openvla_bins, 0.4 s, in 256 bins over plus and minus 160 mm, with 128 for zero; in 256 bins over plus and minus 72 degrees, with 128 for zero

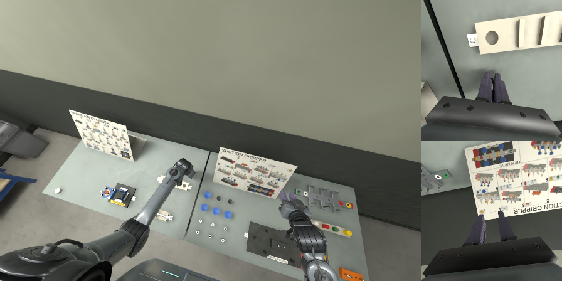R 342 246 634, 18 -30 94, -97 -23 12, 30. L -146 231 956, 0 44 90, -84 -48 24, 9. Base. Head 15 64. Camera 992, 0 -44 -90

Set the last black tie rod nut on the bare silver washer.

128 128 128 128 128 128 81 120 130 77 128 109 89 17 128 128 128 128 128
